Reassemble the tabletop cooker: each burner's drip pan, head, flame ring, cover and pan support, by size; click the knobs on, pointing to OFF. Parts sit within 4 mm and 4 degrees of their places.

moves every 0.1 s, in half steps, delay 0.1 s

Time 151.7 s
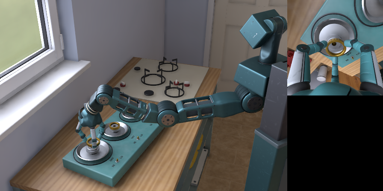C529 R443715543500600500598500478052t500468652i531518652m470517652e522682543

R490522500i476489491m523489491
R493522500i476489491m523489491
R498518501i476489491m523489491
R500514500i476489491m523489491
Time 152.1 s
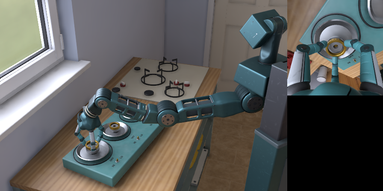C529 R442720543500600500598500478052t500468652i531518652m470517652e522683543

R500510500i476489491m523489491
Ri476489491m523489491
R500504500i476489491m523489491
Ri476489491m523489491
Ri476489491m523489491
Rt500512496i483492495m517492495
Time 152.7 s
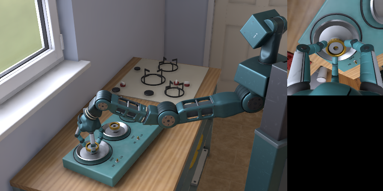C529 R442721543500600500598500478054t500467652i532519653m469518653e522683543

R500502500t500504499i495498499m505498499
R500500500t500499500i501500500m499500500
Rt500499500i501501500
R500496500t500498500i501501500m499501500
R500484500t500498500i502501500m498501500
R503476510501502502500t500493500i505503500m495503500
R506482550502510503500t500491500i506503500m494504500
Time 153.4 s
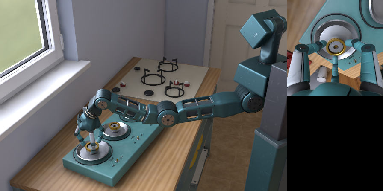C529 R442718544500600500597500477061t500463652i535520653m467519653e522682544

R508492590502516506500t500493500i503502500
R511496608503520508500
R511496611504520509500
R512496609504520509500
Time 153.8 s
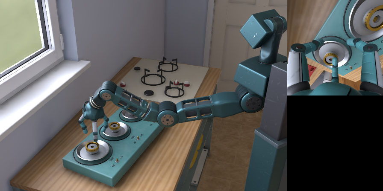C529 R444717566494600503593507464071t500456652i538522653m462522653e523689554

R511496608503520508500
R514496608503522508500
R517496609506522508500
R523498607506520508500
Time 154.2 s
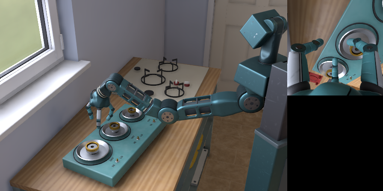C529 R447716590488599507585514450071t500456652i538522653m462522653e526692565

R529496605506520508500
R533496604506520508500
R539498602506520505500
R542496600506520505500
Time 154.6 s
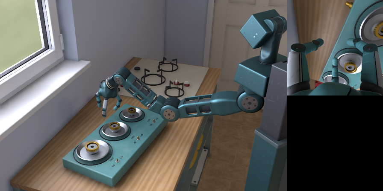C529 R454716613484598513576520438071t500456652i538522653m462522653e530696576

R544496599507520507500
R547498599507522507500
R548496598506522505500
R552496596506520505500
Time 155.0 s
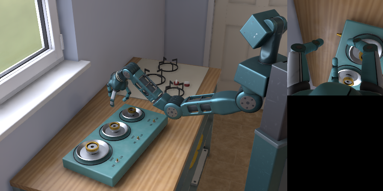C529 R465715636482596521564527428071t500456652i538522653m462522653e536699585

R557496592507520507500
R561498589509520506500
R565496587508520504500
R570496583508520504500
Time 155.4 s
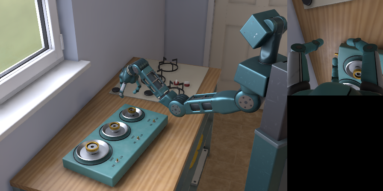C529 R478714656482594529551534421071t500456652i538522653m462522653e542702593

R571496582508520504500
R573498581510520503500
R574498580510520503500
R574498580508520504500
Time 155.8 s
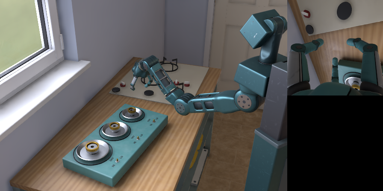C529 R495713674484591537537540416071t500456652i538522653m462522653e550705601

R570496573508520504500
R555498556507516503500
R535498539504510502500
R516498518
